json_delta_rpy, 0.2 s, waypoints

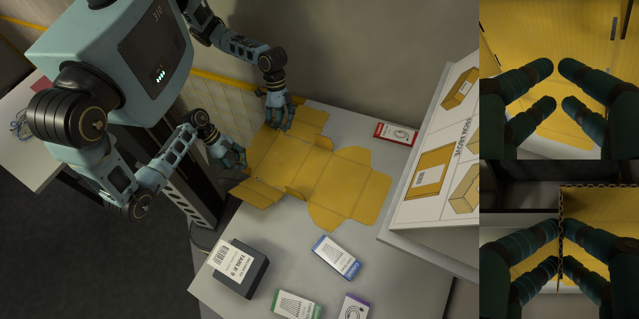R 198 -11 58, 51 -15 -85, 26 96 -1, 0, tips 18 -5 130, 19 8 130, -19 7 130, -19 -5 130. L 316 137 106, 13 -40 -91, 37 87 -33, 3, tips 19 7 131, 19 -12 131, -19 -10 131, -19 10 131. Base. Camera 515 -429 854, -34 46 -82, 93 29 -22

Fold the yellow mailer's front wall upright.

{"right": {"position": {"x": 22.8, "y": -5.5, "z": 7.6}, "rotation": {"roll": 5.5, "pitch": 19.2, "yaw": 0.4}, "thumb": {"thumb_x": 0.0, "thumb_y": 22.0, "thumb_z": -14.0}, "index": {"index_x": 0.0, "index_y": -34.0, "index_z": -25.3}, "middle": {"middle_x": 0.0, "middle_y": -34.9, "middle_z": -25.3}, "ring": {"ring_x": 0.0, "ring_y": 33.4, "ring_z": -25.6}}, "left": {"position": {"x": 10.0, "y": 5.9, "z": 7.3}, "rotation": {"roll": -6.7, "pitch": -2.6, "yaw": -0.8}, "grip": 0.00, "thumb": {"thumb_x": 0.0, "thumb_y": -2.0, "thumb_z": 0.0}, "index": {"index_x": 0.0, "index_y": 5.0, "index_z": 0.0}, "middle": {"middle_x": 0.0, "middle_y": -2.1, "middle_z": 0.0}, "ring": {"ring_x": 0.0, "ring_y": -5.0, "ring_z": 0.0}}, "base": {"forward": -0.1, "left": 0.0, "turn_left": 0.0}}
